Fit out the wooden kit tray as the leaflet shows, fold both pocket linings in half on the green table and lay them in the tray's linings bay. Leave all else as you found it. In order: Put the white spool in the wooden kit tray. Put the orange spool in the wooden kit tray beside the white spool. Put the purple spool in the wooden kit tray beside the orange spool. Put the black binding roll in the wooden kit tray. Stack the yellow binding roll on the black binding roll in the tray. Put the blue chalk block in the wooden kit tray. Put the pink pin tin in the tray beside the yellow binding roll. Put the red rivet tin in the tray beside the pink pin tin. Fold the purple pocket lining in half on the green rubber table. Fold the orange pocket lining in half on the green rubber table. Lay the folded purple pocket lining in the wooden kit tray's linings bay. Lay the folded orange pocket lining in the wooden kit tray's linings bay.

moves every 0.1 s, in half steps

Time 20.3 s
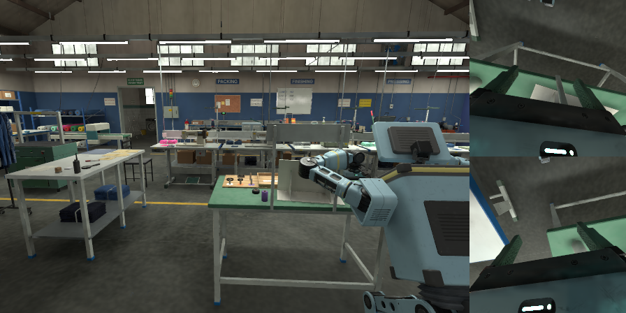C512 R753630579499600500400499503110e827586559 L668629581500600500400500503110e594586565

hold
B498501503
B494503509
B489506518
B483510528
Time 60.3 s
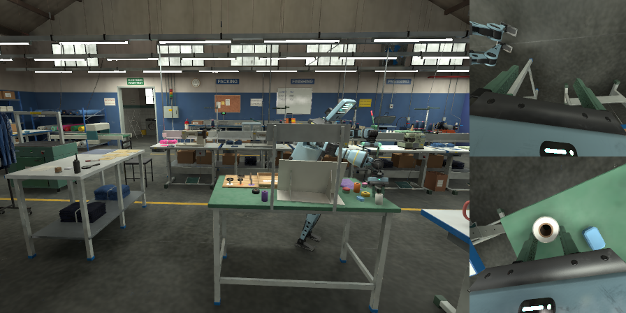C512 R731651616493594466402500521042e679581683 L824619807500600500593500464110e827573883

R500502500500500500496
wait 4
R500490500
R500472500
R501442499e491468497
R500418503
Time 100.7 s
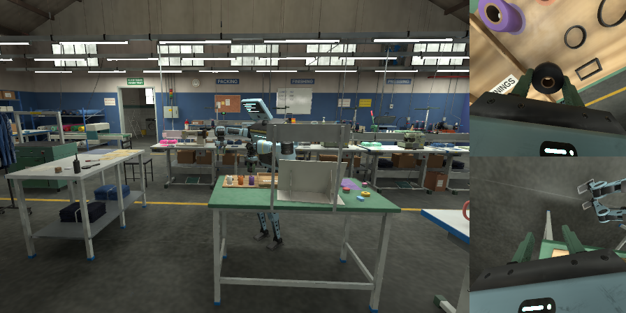C512 R462619816500600501594500534055e460566892 L530638732500600500438500579055e594580690

hold
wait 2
L500506500
L500514503
L499522504
L499524501
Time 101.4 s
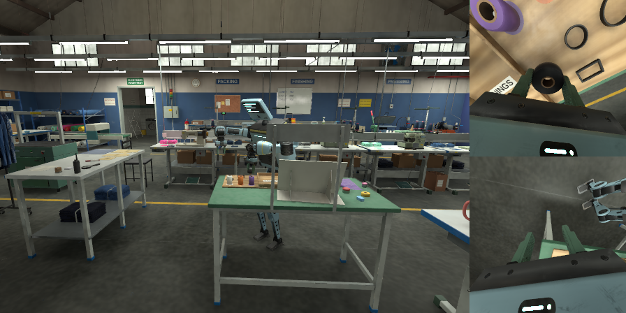C512 R462619816500600501594500534055e460566892 L529642732500600500438500579055e594581691

L500530500
L500536500
L500542500
L500544500
L500536500
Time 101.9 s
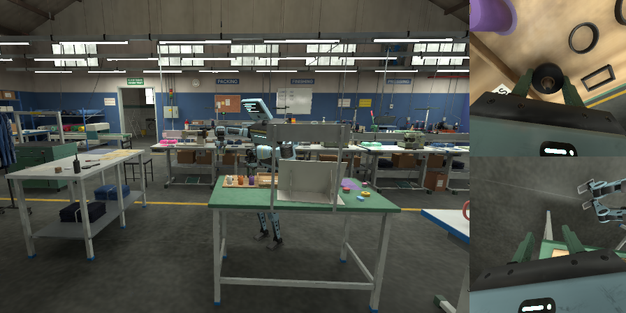C512 R462619816500600501594500534055e460566892 L529652732500600500438500579055e593586691

L500528500
L500520500
L501516501
L500510500
Le499494499
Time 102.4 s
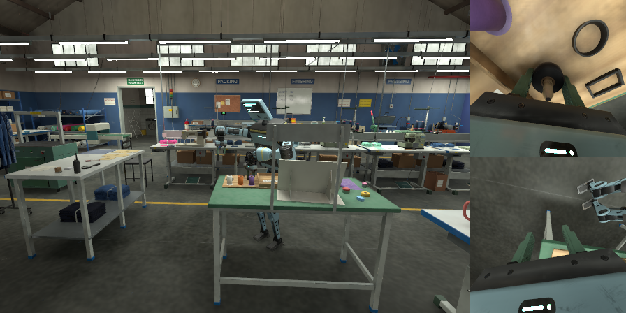C512 R462619816500600501594500534055e460566892 L530657732500600500438500579055e593589692

hold
hold
L501500501500500500513
hold
L500500500
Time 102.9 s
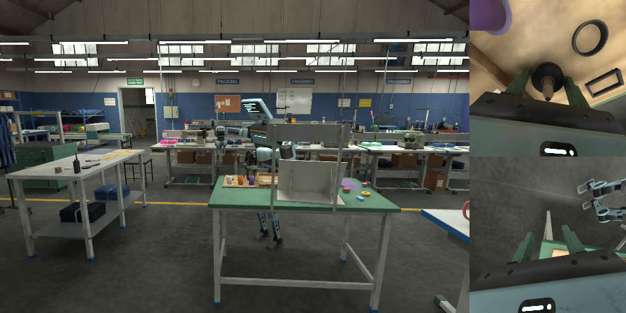C512 R462619816500600501594500534055e460566892 L530657732500600500438500579068e593588692

hold
L500498500
L500486500
L500470500
L500444500
L499420499
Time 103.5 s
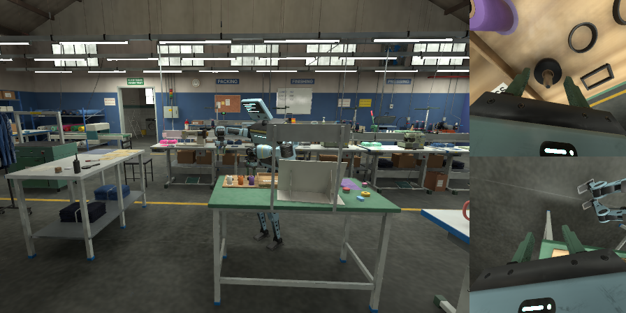C512 R462619816500600501594500534055e460566892 L529648732500600500438500579068e593585691

L500402497
L501398496
L501410490e507452496
L501430482499498499515
L501456484499492499500
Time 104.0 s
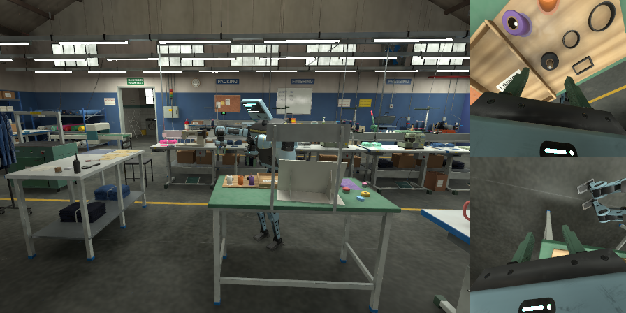C512 R462619816500600501594500534055e460566892 L530625730500600499437500578079e595574690

L501480490500482500500
L500490492500466500500
L501488490500452500500
L501488490500442500500
L500490489500436500500
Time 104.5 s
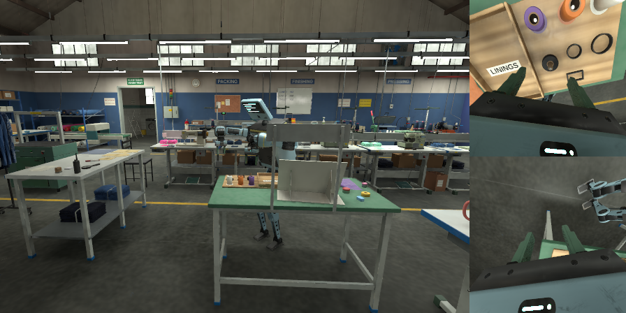C512 R462619816500600501594500534055e460566892 L530621727500600499411500546083e596572690

L501492487500436500500e507490498
L501492487500436500500e507490498
L501492487500436500500e507494498
L500494486501436501500e510496498
L501496484501434501500e508494500
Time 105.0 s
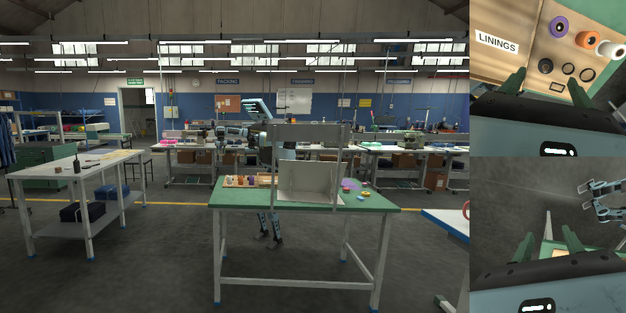C512 R462619816500600501594500534055e460567892 L530619723500600500401500488083e598570689

L502496483501434499500
L502496483501436499500
L501498484500436500500
L501500484500440500500
L501500484500448500500
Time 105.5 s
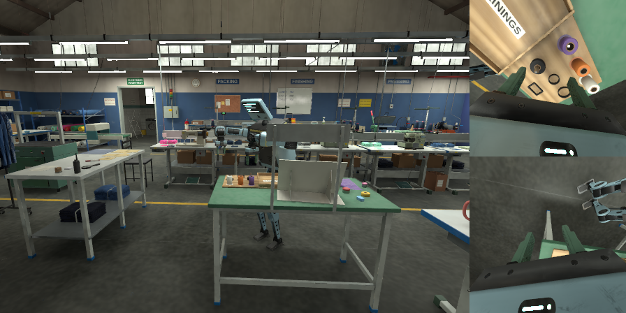C512 R462619816500600501594500534055e460566892 L531619719500600500424500435083e600570689

L503500489500462500500
L501500493500476500500
L500500497500488500500
hold
hold
B500501501
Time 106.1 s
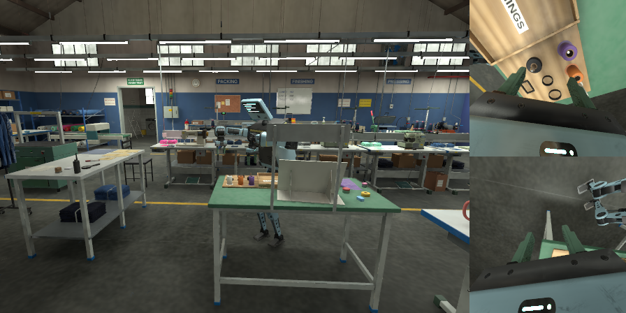C512 R462619816500600501594500534055e460566892 L531619718500600500436500423083e601570689

B498502508
B494504520
B490506535
B486509548
B483511559
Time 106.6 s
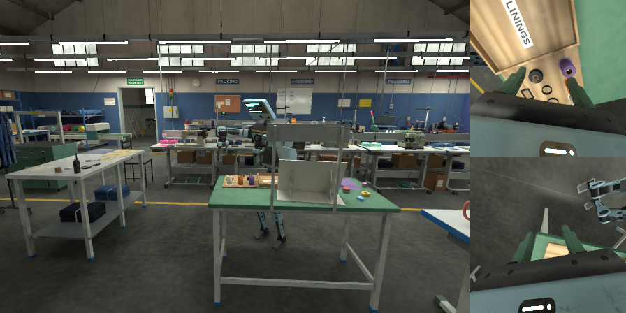C512 R468619804500600501590499543055e459566879 L546619713500600500443500418083e619570691

B481512567
B480513571
B479513572
B480513571
B481512566
